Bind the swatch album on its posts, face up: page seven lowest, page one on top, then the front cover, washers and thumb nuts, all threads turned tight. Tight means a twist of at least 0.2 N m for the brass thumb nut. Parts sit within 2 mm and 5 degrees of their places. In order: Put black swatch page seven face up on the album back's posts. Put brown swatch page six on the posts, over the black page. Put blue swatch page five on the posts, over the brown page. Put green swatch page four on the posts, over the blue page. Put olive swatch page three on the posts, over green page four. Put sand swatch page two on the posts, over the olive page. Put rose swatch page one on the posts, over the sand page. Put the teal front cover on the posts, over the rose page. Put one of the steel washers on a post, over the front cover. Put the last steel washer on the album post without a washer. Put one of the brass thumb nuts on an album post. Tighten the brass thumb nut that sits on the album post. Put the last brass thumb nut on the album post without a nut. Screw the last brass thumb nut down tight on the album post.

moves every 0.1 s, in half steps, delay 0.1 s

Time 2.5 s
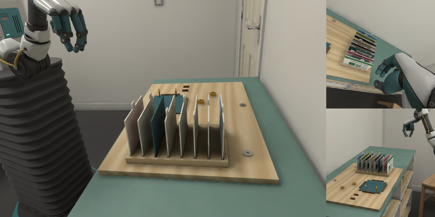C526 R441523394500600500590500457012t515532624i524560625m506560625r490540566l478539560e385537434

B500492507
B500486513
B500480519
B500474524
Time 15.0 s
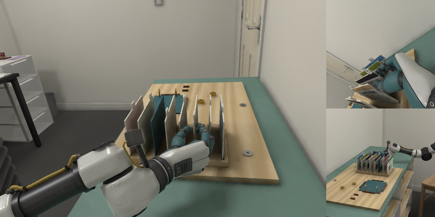C526 R511574368516500599599500484012t515533625i524560626m506560626r490540566l478539559e398580313

Rt500506500i500494500m500494500
hold
Rt500506500i500493500m500494500
Rt500506499i500495499m500495499
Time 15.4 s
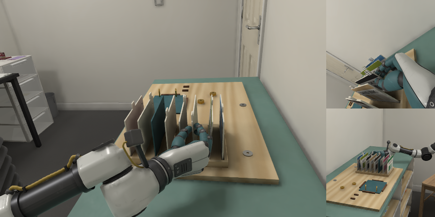C526 R511574368516500599599500484001t515538625i524554626m506555626r490540566l478539559e398580313

R499492501t500508497i499496498m500496498
R499484501t502521491i497491495m499491494r500500497l501500498
R497466500t504532484i496486493m499486491
R499444499t505533482i496484492m499484490r500500497l501500497
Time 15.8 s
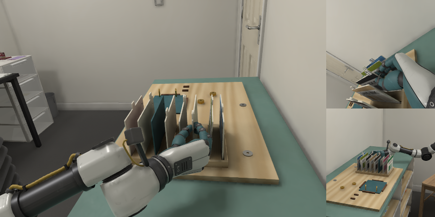C526 R511572368516500599599500484000t515540624i523553625m506553625r490540564l479539558e398580313

R499422499t505532483r500500497
R499404501i497483492m500485491r500500497l500500498
R497392503m500485492r500500497l500500498
R497384503r500500497l500500498
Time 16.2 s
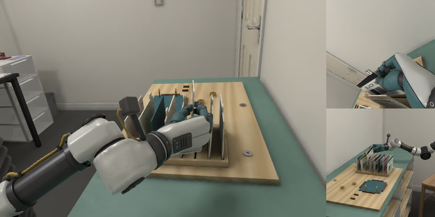C526 R511553368516500599599500484000t516541624i526552625m506553625r490540560l479540555e401577312

R495392507501500501500
R494404514503502506500i493486494r500501498l500501498
R490430528502502514500
R488458543500502524500
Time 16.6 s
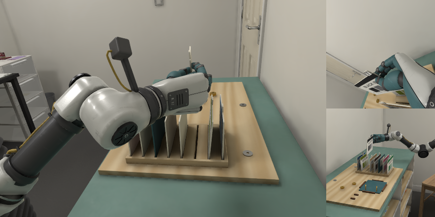C526 R511536369517500598598504483000t515541624i525553625m506554625r490540558l479540553e405573313

R487482555501504531500i496483491r499501499l500501499
R486496562500506535500
R486500564500506538500
R484502566500506538500i499481491r500501499
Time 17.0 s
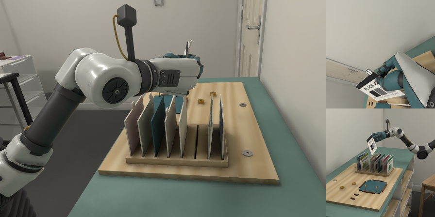C526 R508533380520504598594526480000t515542624i520554625m506552625r490541557l478541552e409573326

R484502566501506537500
R485502567502506538500
R485502567501504540500
R486504564500504538500i496482492r500501499l500500499
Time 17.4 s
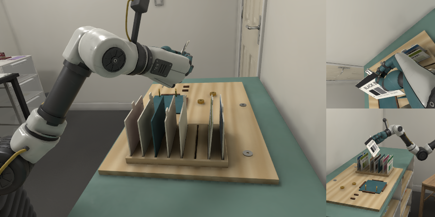C526 R506534394522509597582551476000t515541624i523554625m506553625r490542556l478541551e411571343

R486508564500506538500
R486514564500506538500
R486520564500504538500t503532483i494486493
R486528564502504538500
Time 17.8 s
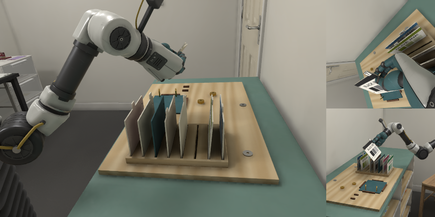C526 R504538407523515596564572473000t516541624i527551625m506553625r490543556l478542551e413564358

R487534566501506540500
R486536564500506538500
R486536564500506538500
R486536564501506537500
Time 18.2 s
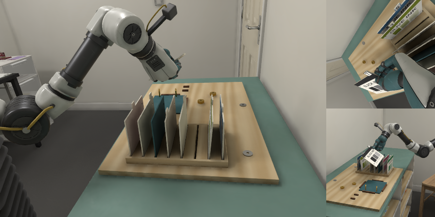C526 R501547422521522595537588472000t515541624i526551625m506553625r490543556l478542551e412556371

R486536564501506537500
R486536564501504540500
R487536563501504537500
R489538556501504534500
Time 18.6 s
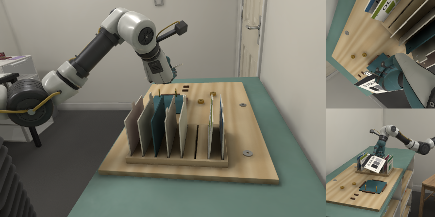C526 R498555436518526595511595472000t515541624i526551625m506553625r490543556l478542551e414548376

R489544545500504527500t505532483i493485493m499484490
R492548529501504518500
R494554517
R495556507500500503500
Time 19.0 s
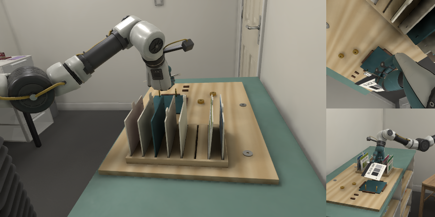C526 R497566443516528595496596472000t515540624i527550625m505553625r490543556l478542551e414543378

R496548501
R497534497
R499516499
R497504500
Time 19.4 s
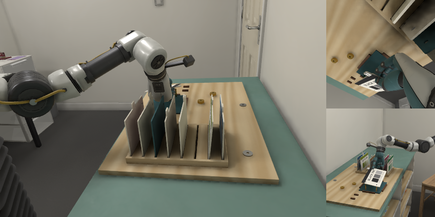C526 R497574443515529595496596472000t515540624i527550625m505553625r490543556l478542551e414545378

R496498501
Rt506533482i492485492
hold
R496498501501502504500
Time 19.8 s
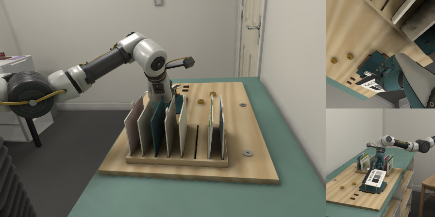C526 R497575443516529595496596472000t515540624i525551625m505553625r490543556l478542551e413546378

R494500500501504513500
R494502497502506517500
R494502497502506517500
R494508500501504513500
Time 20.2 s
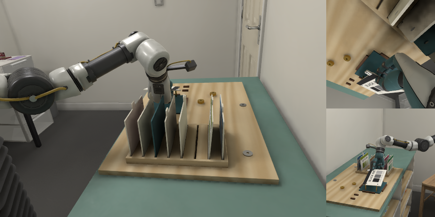C526 R497576442516529594486595473000t515541624i523552625m505553625r490543556l478542551e415543377

R496508501
R496512501
R496512501
R496508501
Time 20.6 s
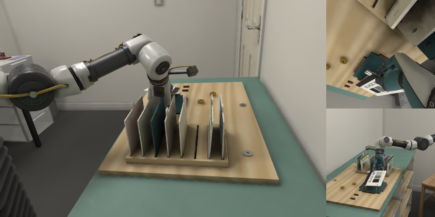C526 R497579443516530594482595473000t515541624i523552625m505553625r490543556l478542551e416541377

hold
hold
R494496500497500500500
hold
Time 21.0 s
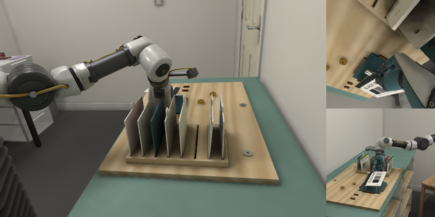C526 R497579443516530594482595473000t515541624i523552625m505553625r490543556l478542551e416541377

hold
R496496498500500494500
R496494498499502490500
R494494497498502489500
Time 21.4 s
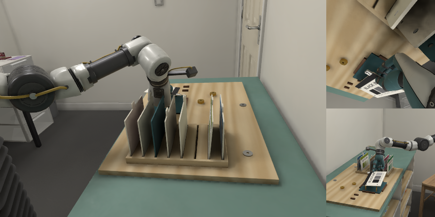C526 R497579442517530594485595472000t515541624i523553625m505553625r490543556l478542551e415544377

R496490498498502486500
R496494498498500489500
R496496498498500491500
R497498500496500496500
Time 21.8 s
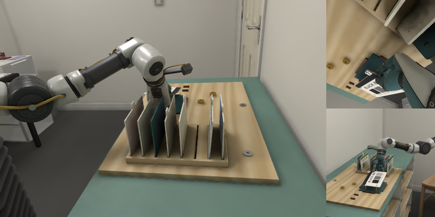C526 R497579442520530593493595471000t515541624i523553625m505553625r490543556l478542551e412549378

R497502503496500498500t505532483i496482491
R497502503494500500500
R497502503
R497498503497500500500
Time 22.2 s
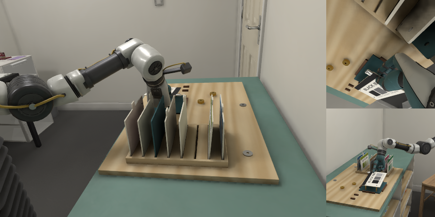C526 R497580442520533592493594468000t514541624i521553625m505553625r490543556l478542551e412548379

hold
hold
Rt504524489i499486494m500488494
Rt501509497i500495498m500496498
Rt500499500i499501500m501501500
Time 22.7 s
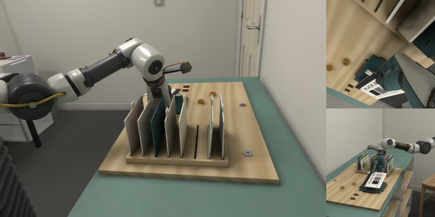C526 R497580442520534592493594467000t514541624i522553625m504553625r490543556l478542551e412547379

Rt500497500i498503500m500503500
Rt500496500i499505500m500504500
Rt501495500i501506500m501505500r500499504l501499503
Rm502504500l500499503
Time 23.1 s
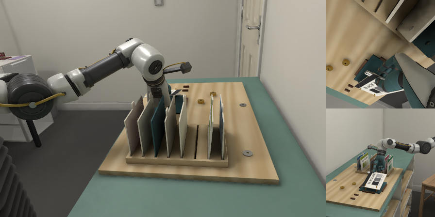C526 R497580442520534592493594467004t514537624i521556625m504557625r490543556l478542551e412547379

Ri502502500r500498506l501498506
R497498500l500499503
R496500498497502500500r500500502
R496502498496504501500r500500502l500500502
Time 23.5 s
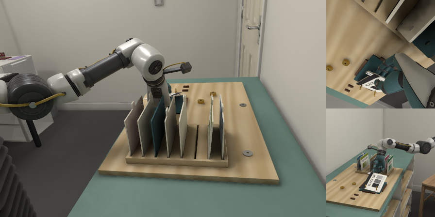C526 R497580442520534592493594467012t515534624i523560625m506561626r490540562l478539556e412547379

R494508500489506502500r500500502
R494514497483510505500r500500502
R493520495477514505500r500500502l501500502
R493522493477514505500r500500502
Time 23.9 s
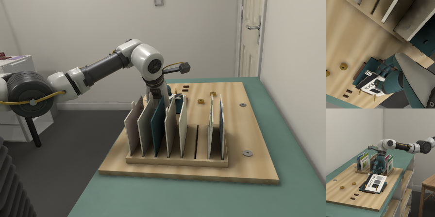C526 R497583442523541588490591460012t515534624i523560625m506561625r490541564l478539558e411546381

R492518488480512505500
R494506484486510502500
R494488484
R493468490500502500500
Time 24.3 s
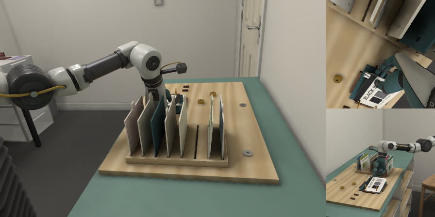C526 R496587438530554579483584449012t515534624i523560625m506561625r490541566l479539560e410544383

R497442500507500499500
R498422507513500496500
R498410504517498492500
R497408497520496487500
